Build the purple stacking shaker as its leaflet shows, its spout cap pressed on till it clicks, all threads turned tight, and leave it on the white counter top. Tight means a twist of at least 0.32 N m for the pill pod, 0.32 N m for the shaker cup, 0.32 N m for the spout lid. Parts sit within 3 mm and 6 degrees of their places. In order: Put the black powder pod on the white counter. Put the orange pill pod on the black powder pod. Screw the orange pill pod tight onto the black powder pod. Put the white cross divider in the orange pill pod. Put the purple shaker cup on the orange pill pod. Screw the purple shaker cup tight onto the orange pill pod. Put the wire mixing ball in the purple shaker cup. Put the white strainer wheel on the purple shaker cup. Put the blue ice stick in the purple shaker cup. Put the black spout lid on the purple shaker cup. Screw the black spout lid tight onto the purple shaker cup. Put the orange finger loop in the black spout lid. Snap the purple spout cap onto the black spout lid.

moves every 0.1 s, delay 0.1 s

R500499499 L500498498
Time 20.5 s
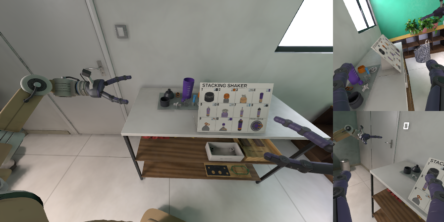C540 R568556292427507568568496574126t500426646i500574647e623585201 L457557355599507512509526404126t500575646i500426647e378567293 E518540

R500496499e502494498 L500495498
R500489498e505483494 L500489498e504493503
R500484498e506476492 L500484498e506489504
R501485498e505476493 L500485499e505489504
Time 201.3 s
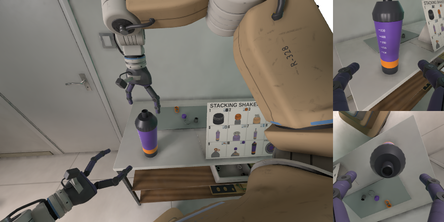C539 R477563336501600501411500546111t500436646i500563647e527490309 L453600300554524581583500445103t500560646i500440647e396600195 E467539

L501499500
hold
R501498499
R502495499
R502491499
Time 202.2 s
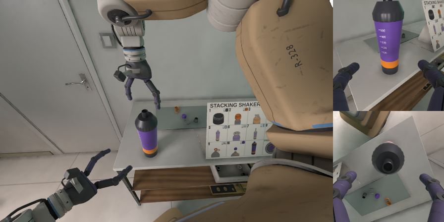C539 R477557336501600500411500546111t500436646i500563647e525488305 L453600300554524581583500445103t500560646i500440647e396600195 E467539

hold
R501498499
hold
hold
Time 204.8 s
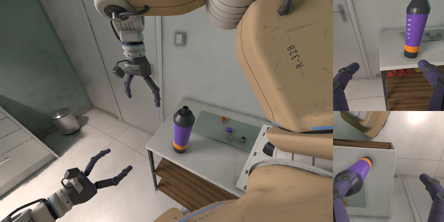C539 R477556336501600501411500546111t500436646i500563647e525488304 L453600300554524581583500445103t500560646i500440647e396600195 E467539

Rt500493500i500507500
Rt500494501i500509500
Rt500494500i500507499
Rt500496500
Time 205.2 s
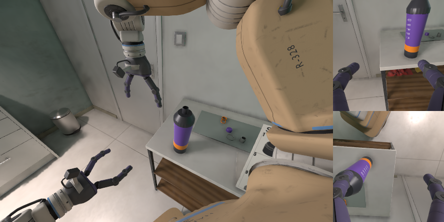C539 R477556336501600501411500546126t500428647i500573647e525488304 L453600300554524581583500445103t500560646i500440647e396600195 E467539

Ri500501500
hold
hold
R504501503501496500500t500512500i500487500
R507502509501491500500i500488500
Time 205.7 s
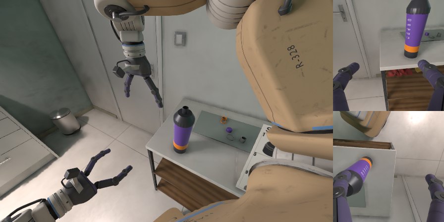C539 R477556336501600501411500545126t500426646i500573647e525488304 L453600300554524581583500445103t500560646i500440647e396600195 E467539

R512504518502485500500t500510499i500489499
R517507525503479500500t500507499i500489499
R522509528504474500500t500506500i500488500
R525509530504472500500t500506500i500487500e518504517
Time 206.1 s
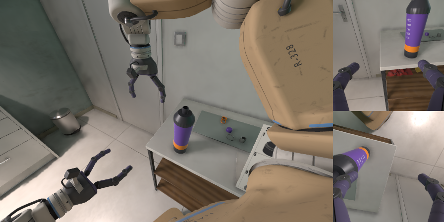C539 R482559346501600504402500520099t500441646i500556646e531488308 L453600300554524581583500445103t500560646i500440647e396600195 E467539

R528509530504471499500t500506500i500487497e517507518
R529509529505471498500t500507500i500488492e518507517
R532510528505470497500t500508500i500486485e520508516
R533510526504471496500t500508499i500492489e520509516
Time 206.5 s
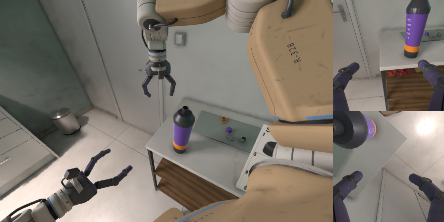C539 R494563359499599510403502476074t500449646i500539641e540491315 L453600300554524581583500445103t500560646i500440647e395600195 E467539

R536511526504471495500t500509495e521510516
R537512525504471495500t500509492i500498497e522510514
R539513523503471495500t500509489e524511513
R541514522503471494500t500505494i500499499e525511512
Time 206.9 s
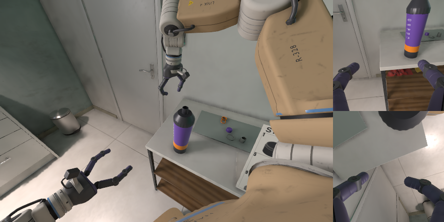C539 R510569371500599515423509436054t500461640i500532631e551495322 L453600300554525581583500445103t500560646i500440647e395600195 E467539

R543515521503471493500t500503495e525513512
R543516519503471493500t500502496e526515511
R543516518502472493500t500503495e525515509
R542516516502475493500t500501501i500497499e523516508
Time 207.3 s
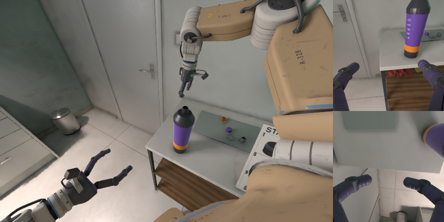C539 R528576380502598519459518411049t500466632i500531631e564500326 L453600300554525581583500445103t500560646i500440647e395600195 E467539

R542518515502475492500t500500502i500501500e524518508
R542519513502475492500t500501499i500501500e524521508
R542519512501477492500e522521506
R543521512501477492500e521522505
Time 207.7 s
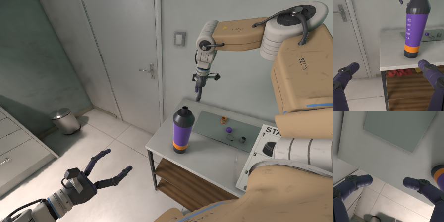C539 R547585387505598521497521402047t500467632i500531631e575509329 L453600300554525581583500445103t500560646i500440647e395600194 E467539

R542521511501477492500e521521503
R541521510500478492500e520524502
R540522508500479492500e517523502
R541524507500479492500e516522501
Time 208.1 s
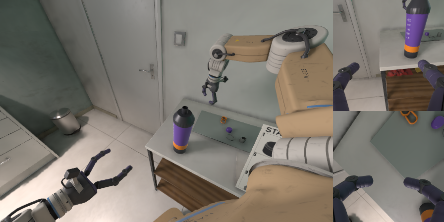C539 R566595393508597523532519407047t500468630i500532631e585519329 L453600300554525581583500445103t500560646i500440647e395600195 E467539

R542525507499479492500e515524500
R541525507499480492500e512526501
R541526507499480492500e510524500
R540526506499481493500e507520500
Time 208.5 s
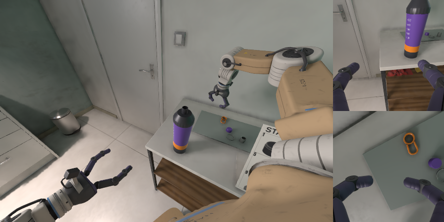C539 R584607396512596524561512421047t500468630i500532631e591529329 L453600300554525581583500445103t500560646i500440647e395600194 E467539

R539527505499482493500e504521501
R537527504499483493500e502521502
R530525503499486494500e498520504
R522521503500489495500e495519502
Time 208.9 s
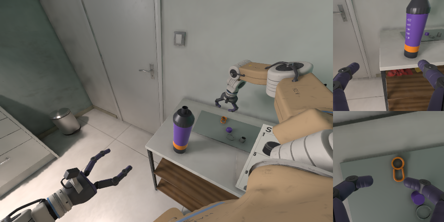C539 R601620399515596525580503440047t500468630i500532631e591538330 L453600300554525581583500445103t500560646i500440647e395600194 E467539

R513515501500493497500
R506508499
R501503498501499499500
hold
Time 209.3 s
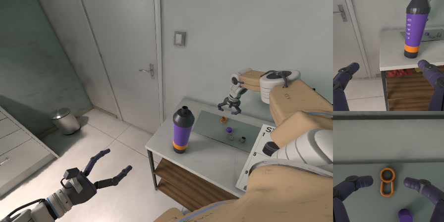C539 R607627400517595525585499447047t500468630i500532631e591542330 L453600300554525581583500445103t500560646i500440647e395600194 E467539

hold
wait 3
R499498498
R497497497
hold
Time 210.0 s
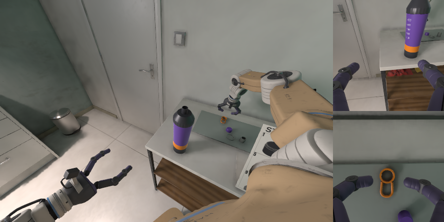C539 R606627400517595526585499447047t500468630i500532631e591542330 L453600300554525581583500445103t500560646i500440647e395600194 E467539

hold
hold
R499502498
R499508498
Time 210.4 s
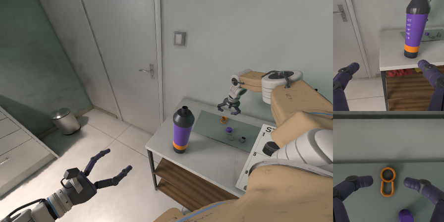C539 R606627400517595526585499447047t500468630i500532631e591542330 L453600300554525581583500445103t500560646i500440647e395600194 E467539

R499517498
R499524498500499500500
R499524498
R499520498
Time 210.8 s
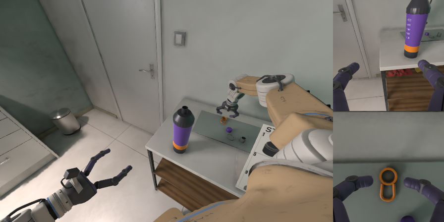C539 R606636400517595526585499448047t500468630i500532631e588548331 L453600300554525581583500445103t500560646i500440647e395600194 E467539

R499512499
R500506498
R500501498
hold
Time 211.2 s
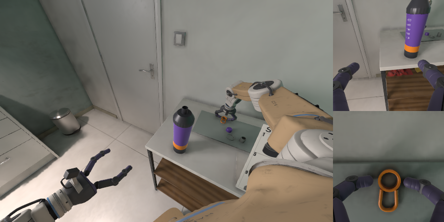C539 R606641400517595526585499448047t500468630i500532631e587551332 L453599300554525581583500445103t500560646i500440647e395600194 E467539

hold
Rt500505500i500494500
Rt500511500i500488500
Ri500488500
Rt500511500i500489500
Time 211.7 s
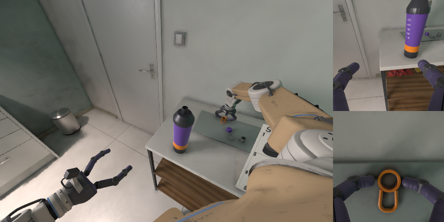C539 R606641400517595526585499448033t500475630i500525631e587551332 L453600300554525581583500445103t500560646i500440647e395600195 E467539

Rt500498499i500499499
Rt500499498i500496497
hold
R499497498t500504499i500494498
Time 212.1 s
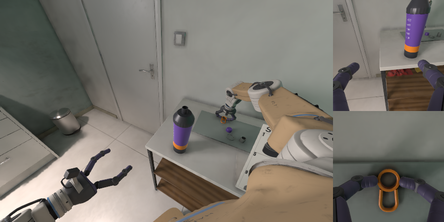C539 R606641400517595526585499448032t500474630i500524630e587551332 L453600300554525581583500445103t500560646i500440647e395600195 E467539

R499493498i500495499
R500487498i500496499
R500482498t500502499i500498499
R499478498i500497499
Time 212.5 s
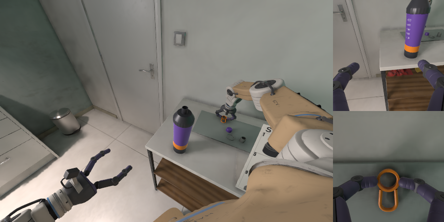C539 R606638400517595526585499448031t500475630i500523630e589548331 L453599300554525581583500445103t500560646i500440647e395600194 E467539

R499475498
R500479497
R500486497
R499492498
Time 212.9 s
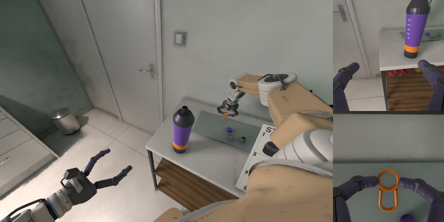C539 R606630400517595526585499448032t500475630i500524630e591543330 L453600300554525581583500445103t500560646i500440647e395600194 E467539

hold
hold
hold
R495494498500499501500
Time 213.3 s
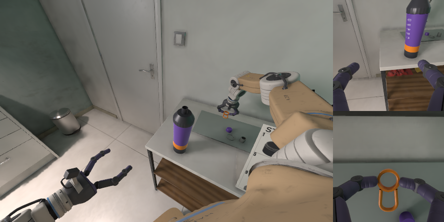C539 R606629400517595526585499448032t500475630i500524630e591543330 L453600300554525581583500445103t500560646i500440647e395600194 E467539

R488489497500497502500
R478482495499495503500
R470476493499493503500
R464471492499491504500
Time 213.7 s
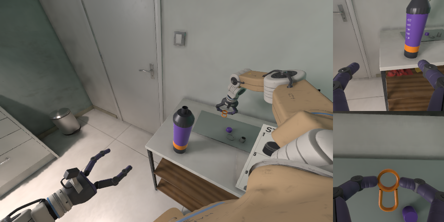C539 R598624399512596526588502453032t500475630i500524630e594539328 L453599300554525581583500445103t500560646i500440647e395600194 E467539

R461467491498490505500
R461465490498490504500i500496499
R459464489499490504500i500495499
R461464487499490503500t500503499i500495498
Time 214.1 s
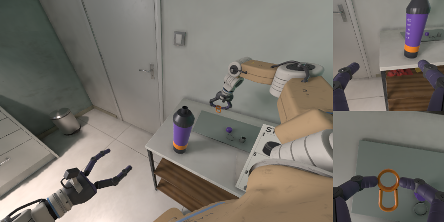C539 R581610396503596526594507466032t500475630i500524630e595533327 L453600300554525581583500445103t500560646i500440647e395600194 E467539

R462463486499490503500i500494498e494480500
R461462485499490503500e491474500
R462463484499490502500e489474500
R464464483500490502500e490476499
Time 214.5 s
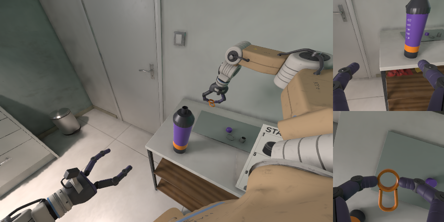C539 R565594391495596526598510481031t500475630i500523630e593523326 L453600300554525581583500445103t500560646i500440647e395600194 E467539

R464465482500490502500e489476498
R465466480500490501500e488475497
R466467479500490500500e487473495
R466467476500489500500e487474494
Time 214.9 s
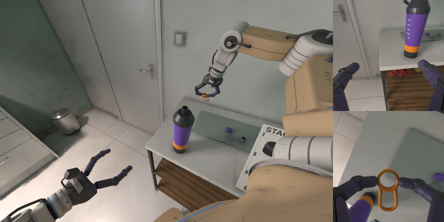C539 R549580383489596526599512496031t500475630i500523630e590512324 L453600300554525581583500445103t500560646i500440647e395600194 E467539

R467468474500489500500e487475493
R468470471500489500500e487476492
R468473468500488499500e487478492
R469477465501487498500e487478490
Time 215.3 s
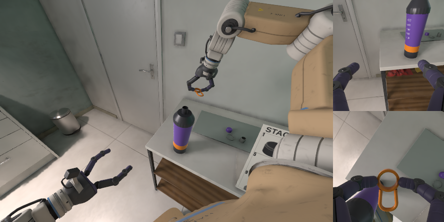C539 R535567372486596525599511513031t500475630i500523630e585502320 L453600300554525581583500445103t500560646i500440647e395600195 E467539

R471481462501487497500e488479490
R475488458500487496500e490484492
R478494455500486496500
R482501457500487496500
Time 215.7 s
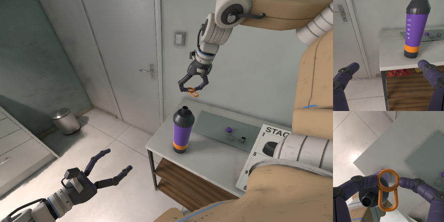C539 R523561355487596525595505532031t500475630i500523630e581494316 L453600300554525581583500445103t500560646i500440647e395600195 E467539

R487508463500489496500
R492513474500493497500
R496515484499496499500
R498512492i500496498
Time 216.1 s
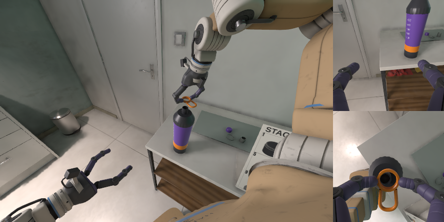C539 R518565342489596524589499545031t500475630i500523630e579494317 L453600300554525581583500445103t500560646i500440647e395600195 E467539

R500507497t500502500i500497499
hold
hold
hold
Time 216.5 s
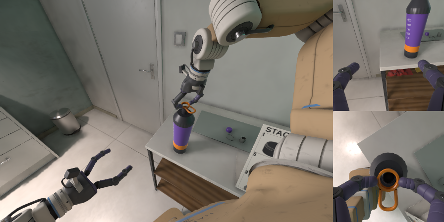C539 R518568341488597523589500546032t500475630i500523630e579495318 L453600300554525581583500445103t500560646i500440647e395600195 E467539

hold
R500499499
R501500499
hold
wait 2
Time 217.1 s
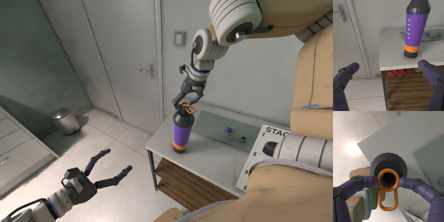C539 R518568341488597523589500546032t500475630i500523630e580495318 L453600300554525581583500445103t500560646i500440647e395600195 E467539

R500500499
R501501499
R501503499
R501505499
R500506499
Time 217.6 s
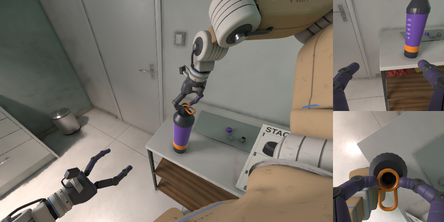C539 R519570341488597523589500546032t500475630i500523630e580496318 L453600300554525581583500445103t500560646i500440647e395600195 E467539

R500506499
R501507499
R501507498
R500506498
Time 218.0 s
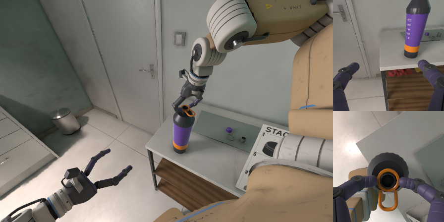C539 R519573341488597523589500546032t500475630i500523630e580498320 L453600300554525581583500445103t500560646i500440647e395600195 E467539

R500505499
R500503499
R500502499
hold
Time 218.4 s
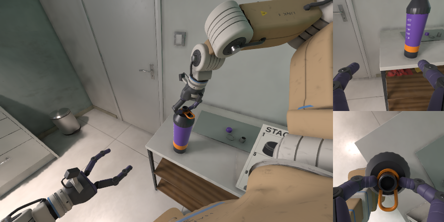C539 R519576342488597523589500546032t500475630i500523630e579499321 L453600300554525581583500445103t500560646i500440647e395600195 E467539

hold
hold
Rt500501500i500498500
Rt500499500i500499500
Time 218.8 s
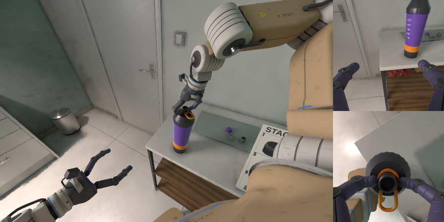C539 R519576342488597523589500546032t500475630i500523630e579499321 L453600300554525581583500445103t500560646i500440647e395600195 E467539

Rt500498500i500502500
Rt500496500i500504499
Rt500494500i500508499
Ri500506500
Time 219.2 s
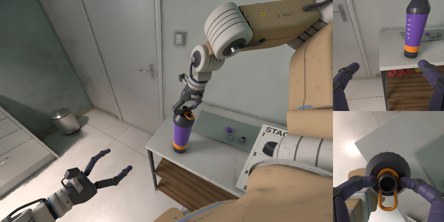C539 R519576342488597523589500546038t500471630i500526630e579499321 L453600300554525581583500445103t500560646i500440647e395600195 E467539

Rt500498500
hold
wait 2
R500496498
R500493498e498494496
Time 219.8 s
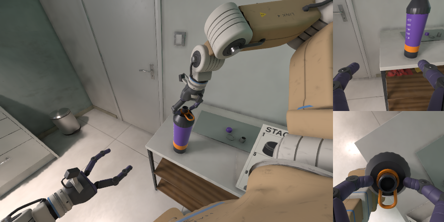C539 R519576342488597523589500546046t500468631i500531630e579498321 L453600300554525581583500445103t500560646i500440647e395600195 E467539

R500487499
R501480500
R501474504500502500500
R501473511500504501500
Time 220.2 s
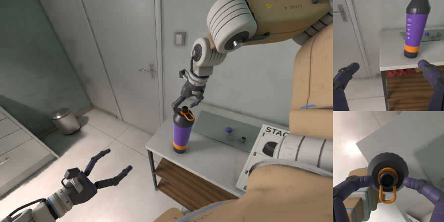C539 R519569342488597523589500545046t500468631i500531630e580495318 L453600300554525581583500445103t500560646i500440647e395600195 E467539

R503480522499508501500
R506490532498512502500
R511500537498514503500
R517508539499516503500
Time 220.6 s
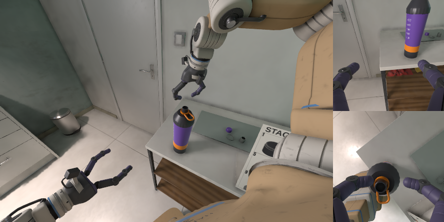C539 R521563353488597522595504532046t500468631i500531630e579496319 L453600300554525581583500445103t500560646i500440647e395600195 E467539

R522516536499517502500
R526521532499517502500
R529525527499516502500e508516508
R532528523498516501500
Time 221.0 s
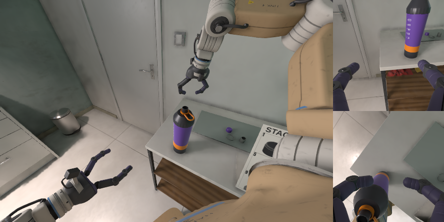C539 R531571369490597521599508508046t500468631i500531630e581502323 L453600300554525581583500445103t500560646i500440647e395600195 E467539

R533529517498515501500
R534530513499514500500
R536531510499514500500
R535530507499513500500
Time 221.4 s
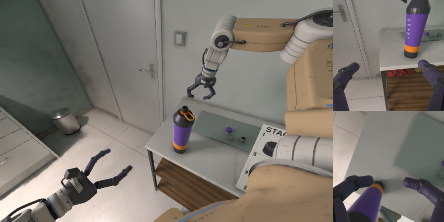C539 R545584377494598519598509485046t500468631i500531630e588511325 L453600300554525581583500445103t500560646i500440647e395600195 E467539

R535529504499513499500
R536528502499513499500
R537528500499512499500
R536527499499512498500e516524498
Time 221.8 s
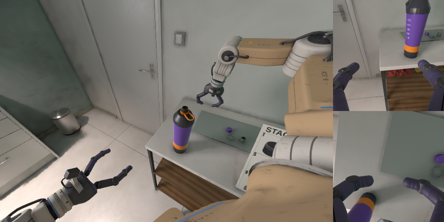C539 R562598379498598517593508466046t500468631i500531630e595520324 L453600300554525581583500445103t500560646i500440647e395600195 E467539

R537526497499512498500e516526497
R539526494499512498500e516522494
R540524492500513498500e516520492
R538521491500513497500e515521492
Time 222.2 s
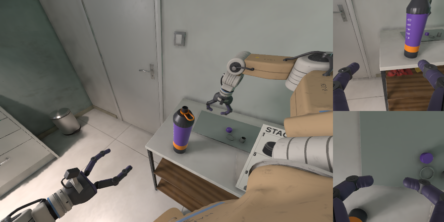C539 R579610377503599515586505449046t500468631i500531630e603530321 L453599300554525581583500445103t500560646i500440647e395600195 E467539

R540521489499513497500
R540520488499512497500
R534517489500510497500
R526515490500509497500
